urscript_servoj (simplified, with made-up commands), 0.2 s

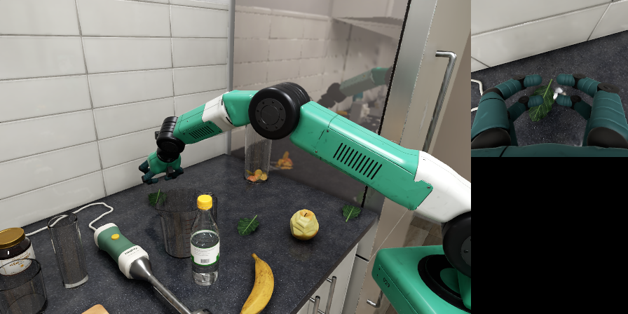R joints 38 63 55 -40 30 147, 638 -548 71, 26 -61 -75, -91 -41 2, 20, tips 18 -18 131, 18 18 130, -18 18 130, -18 -18 130. Torso joints 744. Camera 509 338 507, -12 -91 -39, -99 12 3
servoj([0.6561, 1.1052, 0.9581, -0.6949, 0.5300, 2.5694])
rq_move(215)
set_thumb([0.018, -0.018, 0.131])
set_index([0.018, 0.018, 0.130])
set_middle([-0.018, 0.018, 0.130])
set_ring([-0.018, -0.018, 0.130])
set_torso([0.744])

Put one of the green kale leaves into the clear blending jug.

servoj([0.6578, 1.1348, 0.9270, -0.6955, 0.5161, 2.5772])
rq_move(216)
